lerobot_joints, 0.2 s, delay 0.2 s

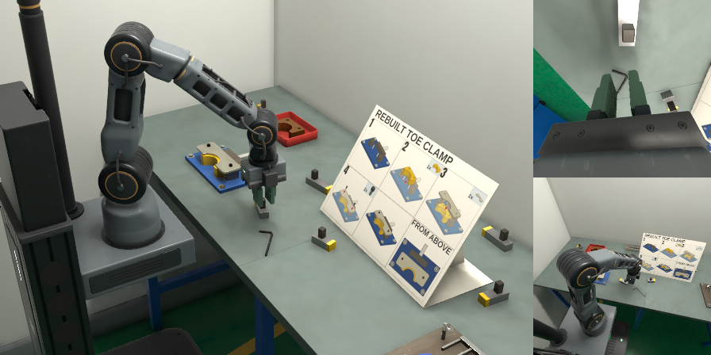R joints 32 1 128 0 50 64, 338 -173 81, 1 0 -100, 99 -11 1, 20. Torso joints 429. Base. Camera -365 -1397 985, 43 74 -51, 86 -50 0
{"j1.pos": 32.0, "j2.pos": 1.1, "j3.pos": 128.4, "j4.pos": 0.2, "j5.pos": 49.8, "j6.pos": 64.1, "grip.pos": 21, "t1.pos": 429.3, "forward.pos": 0.0, "left.pos": 0.0, "turn_left.pos": 0.0}

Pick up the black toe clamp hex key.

{"j1.pos": 42.3, "j2.pos": 5.4, "j3.pos": 125.1, "j4.pos": -0.5, "j5.pos": 48.9, "j6.pos": 86.0, "grip.pos": 21, "t1.pos": 429.2, "forward.pos": -0.1, "left.pos": 0.0, "turn_left.pos": 0.0}
